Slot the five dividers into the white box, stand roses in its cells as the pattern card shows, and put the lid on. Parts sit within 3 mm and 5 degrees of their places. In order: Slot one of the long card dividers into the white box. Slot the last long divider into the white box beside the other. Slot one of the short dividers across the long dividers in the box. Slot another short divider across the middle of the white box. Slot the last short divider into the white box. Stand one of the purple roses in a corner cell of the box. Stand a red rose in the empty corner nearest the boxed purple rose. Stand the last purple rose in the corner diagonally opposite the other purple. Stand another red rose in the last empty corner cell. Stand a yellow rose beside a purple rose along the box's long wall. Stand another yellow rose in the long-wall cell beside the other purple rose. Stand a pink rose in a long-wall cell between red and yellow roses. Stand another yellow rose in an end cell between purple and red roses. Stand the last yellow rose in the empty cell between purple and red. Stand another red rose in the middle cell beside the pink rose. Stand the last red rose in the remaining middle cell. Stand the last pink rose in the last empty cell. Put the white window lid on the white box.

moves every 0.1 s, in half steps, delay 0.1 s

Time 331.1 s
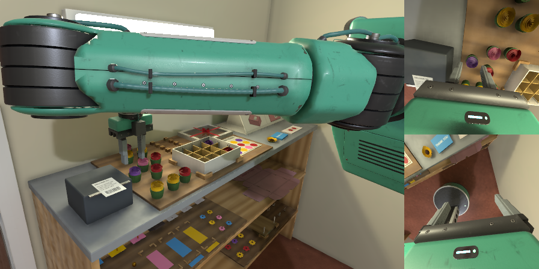C519 R644531509500600500582500558110e733494486 L455579415500600500566500575045e462507324

hold
hold
L503506497
L506516498
L504526498
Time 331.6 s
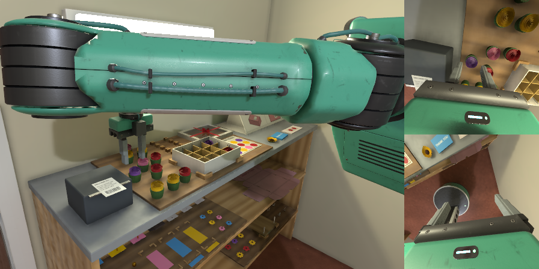C519 R644531509500600500582500558110e733494486 L455580415500600500566500575045e462508324

L504532498
L502530499
L501520497e499502509
L501510497e500496506
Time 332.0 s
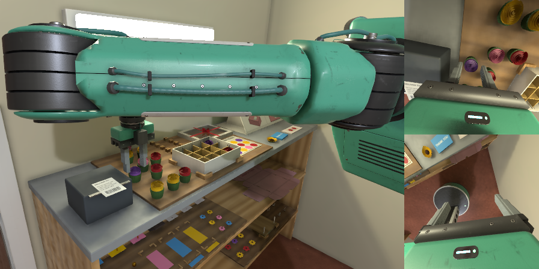C519 R644531509500600500582500558110e733493486 L455586415500600500566500575045e461509325

hold
hold
hold
L502498499500500500489
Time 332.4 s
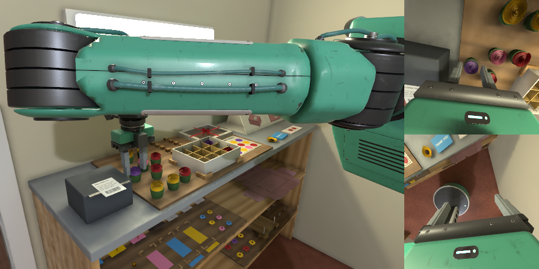C519 R644531509500600500582500558110e733493486 L456587415500600500566500575045e461509325

hold
hold
L499498498500500500496
hold
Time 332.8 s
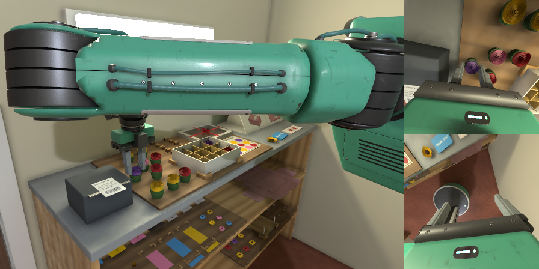C519 R644531509500600500582500558110e733493486 L455587415500600500566500575034e461509325

hold
hold
hold
L502482499
L504462500
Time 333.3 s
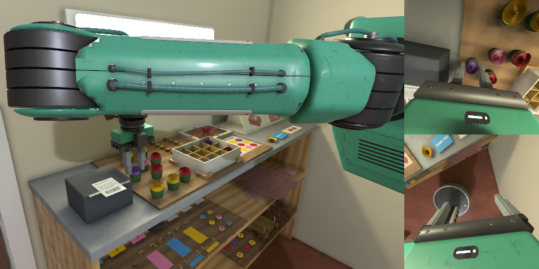C519 R644531509500600500582500558110e733493486 L455587415500600500566500575033e461508325

L517438504
L532424509498500501500
L560442519495500504500
L587470529492500507500e491484553
